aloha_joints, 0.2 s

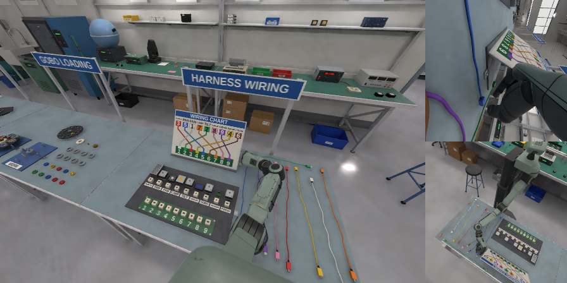R joints 104 38 52 64 -65 -144, 79 -775 843, 11 -83 -54, 99 9 7, 11, tips 20 35 148, 20 78 150, 8 52 90, -13 48 80. Torso joints 592. Base. Head -68 42. Camera 61 -78 1579, 27 -69 -67, -93 -37 0
[1.812, 0.669, 0.903, 1.126, -1.128, -2.515, 0.09, 0.020, 0.035, 0.148, 0.020, 0.078, 0.150, 0.008, 0.052, 0.090, -0.013, 0.048, 0.080, 0.592, 0.000, 0.000, 0.000, -1.195, 0.734]

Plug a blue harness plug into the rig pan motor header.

[1.809, 0.697, 0.788, 1.173, -1.076, -2.614, 0.09, 0.020, 0.035, 0.148, 0.020, 0.078, 0.150, 0.008, 0.053, 0.090, -0.014, 0.048, 0.080, 0.592, 0.000, 0.000, 0.000, -1.193, 0.734]
